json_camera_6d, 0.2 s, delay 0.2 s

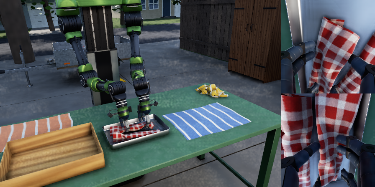R -85 190 1201, 7 81 58, -37 -52 77, 31, tips 0 -25 146, 12 24 147, -12 24 147. L 22 171 1242, -2 85 53, 38 49 -78, 49, tips 0 34 146, 12 -33 147, -12 -33 147. Base. Camera 673, -5 -92 -39
{"right": {"position": [-0.085, 0.190, 1.201], "rotation": [-0.926, 0.268, -0.265, -0.371, -0.523, 0.767], "gripper": 0.031, "thumb": [0.000, -0.025, 0.146], "index": [0.012, 0.024, 0.147], "middle": [-0.012, 0.024, 0.147]}, "left": {"position": [0.022, 0.171, 1.242], "rotation": [0.923, -0.188, 0.335, 0.384, 0.491, -0.782], "gripper": 0.049, "thumb": [0.000, 0.034, 0.146], "index": [0.012, -0.033, 0.147], "middle": [-0.012, -0.033, 0.147]}, "base": [0.000, 0.000, 0.000]}

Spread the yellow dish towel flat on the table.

{"right": {"position": [-0.085, 0.178, 1.194], "rotation": [-0.925, 0.268, -0.268, -0.372, -0.499, 0.783], "gripper": 0.033, "thumb": [0.000, -0.026, 0.146], "index": [0.012, 0.023, 0.147], "middle": [-0.012, 0.025, 0.147]}, "left": {"position": [0.022, 0.159, 1.236], "rotation": [0.921, -0.193, 0.337, 0.389, 0.462, -0.797], "gripper": 0.052, "thumb": [0.000, 0.035, 0.146], "index": [0.012, -0.034, 0.147], "middle": [-0.012, -0.034, 0.147]}, "base": [0.000, 0.000, 0.000]}
